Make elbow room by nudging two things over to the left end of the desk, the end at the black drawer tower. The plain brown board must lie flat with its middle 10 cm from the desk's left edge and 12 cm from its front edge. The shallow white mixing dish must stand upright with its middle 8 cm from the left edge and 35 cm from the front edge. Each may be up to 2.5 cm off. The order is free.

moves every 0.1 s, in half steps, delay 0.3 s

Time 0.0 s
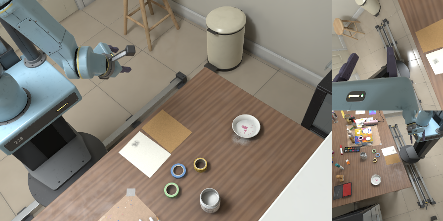C555 R446676419542575552549529418072e383568399

hold
B500504500
B500515500
B500529500
B500543500
B500551500
B500557500
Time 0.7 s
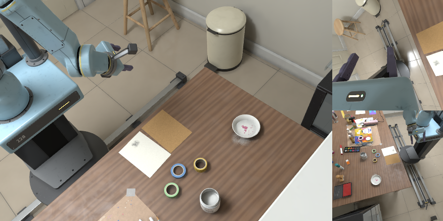C555 R450676423542575552549529418072e388568403

B499556500
B499552500
B500544500
B500532500
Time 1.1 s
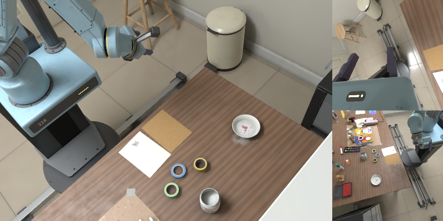C555 R465676438542575552549529418072e400568415

B500519500
hold
hold
hold
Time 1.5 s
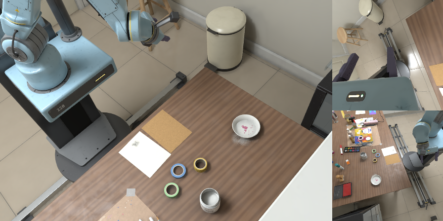C555 R478676451542575551549529418072e415568431

hold
hold
hold
R499508480501508502487
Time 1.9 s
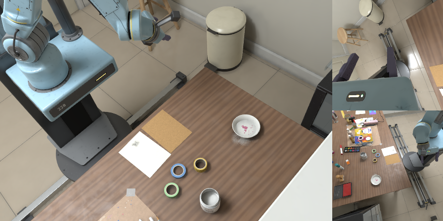C555 R478676451542575551549529418072e415568430

R497518458503516500474
R494526440506522501500
R493534428507528499469
R494542417508532501500
R493546413508534501482
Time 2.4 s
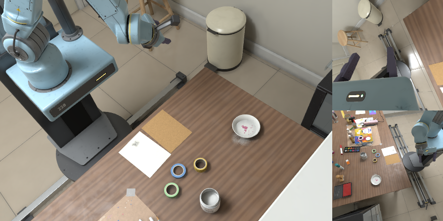C555 R478678447545574550544530415064e416568429

R491548414510534500500
R491552414512534498482
R493554415512534498500
R494556417512534495486
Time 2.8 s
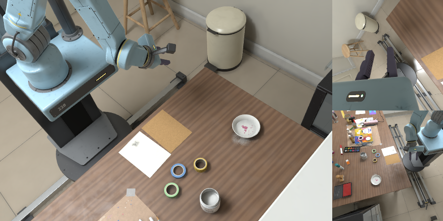C555 R476688427557571542521537409022e423576416

R492556418513532494500
R492556418515532496500
R493554425513530497500
R493550435512526495500
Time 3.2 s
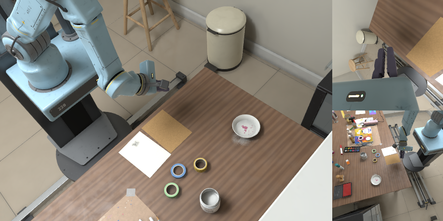C555 R474700409568566532498545411000e430588402

R495538450509518495500
R496528464507514496500
R499516483504508499500
R499504496
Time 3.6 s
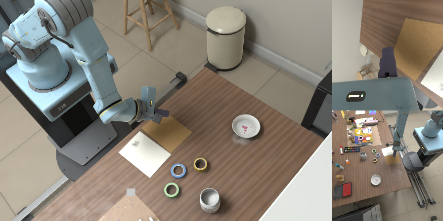C555 R473711393575561524482554418000e432600389

hold
R500500500
R501504502
R505516506
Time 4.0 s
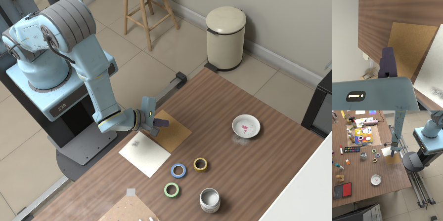C555 R473714390577560522479557420000e432602387

R508530509
R508544509
R505550509
R504538505
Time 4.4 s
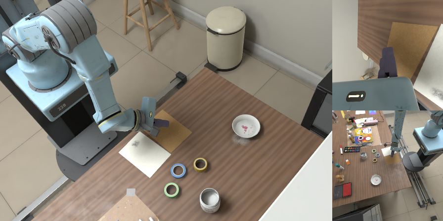C555 R473716391577560522478557421000e434605386

R505518503
R513508510
R527508520
R542508533
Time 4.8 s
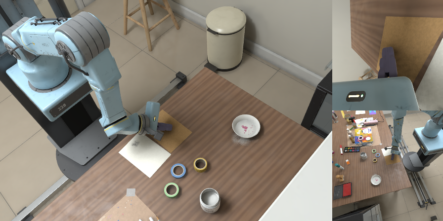C555 R474724392577560522479557421000e438613385

R553508542
R563508549
R566508552
R569508552
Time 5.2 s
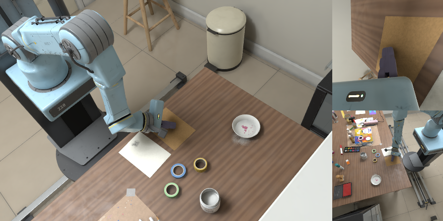C555 R480724396577560521478557420000e442613391

R570506554
R567506553
R567506553
R566506552
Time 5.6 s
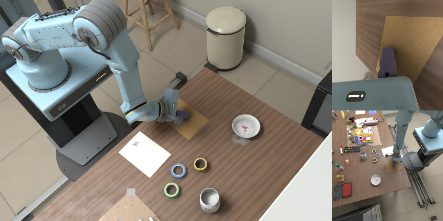C555 R492724405577560522479557420000e447613399

R566506552
R559506547
R549506537
R537506529
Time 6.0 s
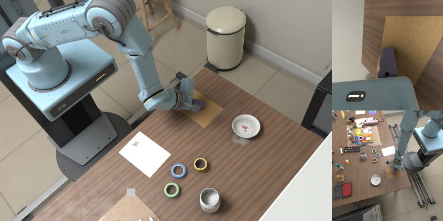C555 R507724417577560522478557420000e453614412

R525506521
R515506511
hold
R503506503
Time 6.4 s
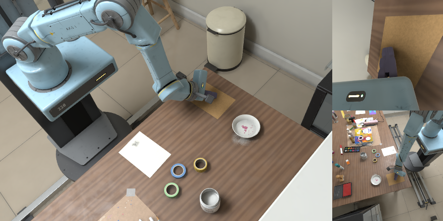C555 R516724424577560521478556420000e455616417

hold
R503504503
R504486499503504500500
R508464494506510501500
R515444474508518501500
R523440458510522502500
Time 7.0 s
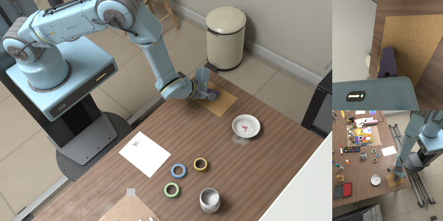C555 R517724425577560521478557421000e455615418

R534448438511524501500
R543460423513524500500
R545478416513524500500
R547488412512526498500
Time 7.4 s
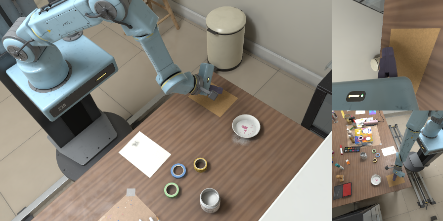C555 R521713418579560514467561428000e450607415

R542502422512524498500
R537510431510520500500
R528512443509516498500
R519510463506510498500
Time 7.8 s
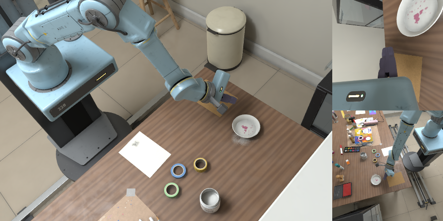C555 R532709400581558504455568442000e449610406

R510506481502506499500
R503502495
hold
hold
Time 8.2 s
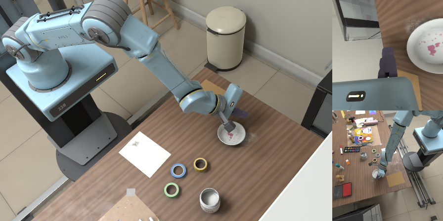C555 R537711389582558499449571451000e449615401

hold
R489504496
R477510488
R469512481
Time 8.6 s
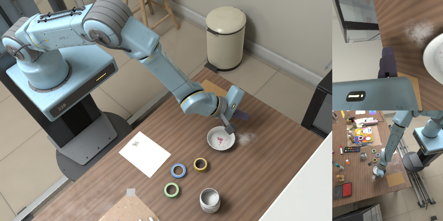C555 R537711389582558498449571451000e450615402

R465514480
R463516481
R466520481
R469524481
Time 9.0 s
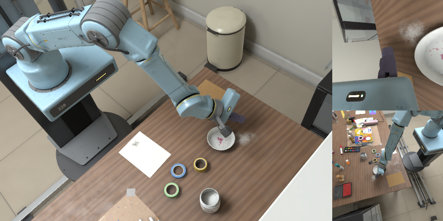C555 R532713386582557499449571451000e448615399

R473526483
R491526489
R509526495
R525516502
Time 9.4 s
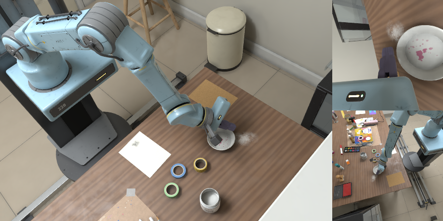C555 R525718382582557499449571451000e447617395

R536506506
R548502507
R554500510
R560500513
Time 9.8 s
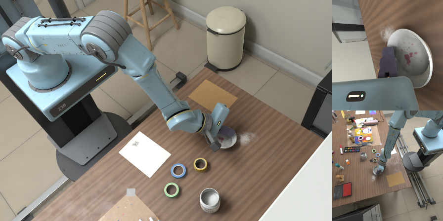C555 R528722381582557499450571451000e449622395

R563500513
R567500512
R566500511
R565500513
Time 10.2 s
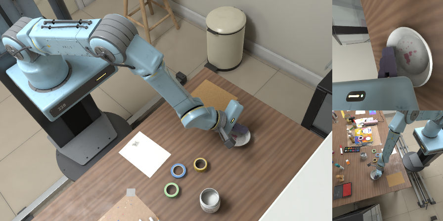C555 R540722383582558499449571451000e453627398

R563500513
R556500511
R548500507
R535500505
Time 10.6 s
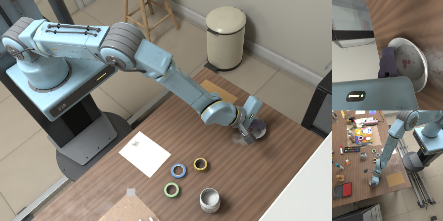C555 R555722386582558498449571451000e456637399

R521500503
R513502503
hold
R500500500
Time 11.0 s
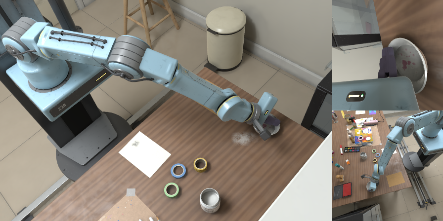C555 R564722388582558498449571451000e457645398

hold
R500498500
R496480498
R489456496500500500522
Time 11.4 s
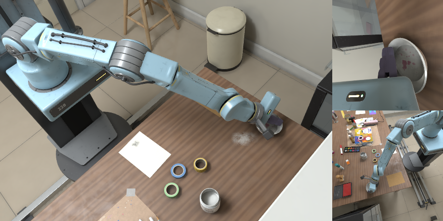C555 R565722388582557498449571451000e457646398

R475436495
R462430495500500500540
R447422495500500500540
R437422495501500502540
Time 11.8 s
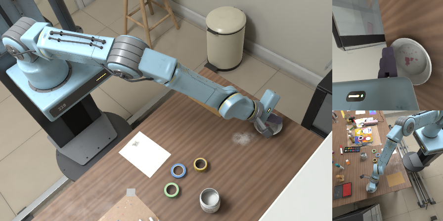C555 R563715387582557498449571451003e455636398

R437432495501500502536
R441440494
R456454497
R472466497e472462492
